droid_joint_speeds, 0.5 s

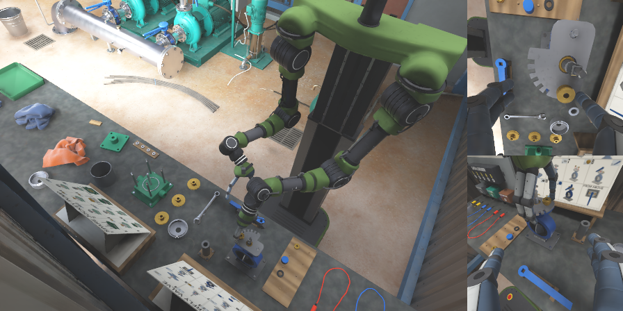R joints 18 -16 112 65 -102 25, 448 -137 1045, 65 50 -57, 61 -80 -1, 126, tips 0 -75 145, 12 74 147, -12 74 147. L joints -33 18 87 -23 -71 -143, 563 -48 1026, 0 0 -100, 100 4 0, 95, tips 0 57 145, 12 -56 147, -12 -56 147. Torso joints 805. Base. Camera 1039 209 2207, -51 -35 -79, -61 79 3

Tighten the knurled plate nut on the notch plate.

[0.00, 0.00, 0.01, 0.00, 0.00, 0.00, 0.00, 0.000, 0.000, 0.000, 0.000, 0.000, 0.000, 0.000, 0.000, 0.000, -0.09, -0.13, 0.19, -0.04, -0.09, 0.06, 0.24, 0.000, 0.000, 0.000, 0.000, 0.000, 0.000, 0.000, 0.000, 0.000, 0.000, 0.000, 0.000, 0.000]
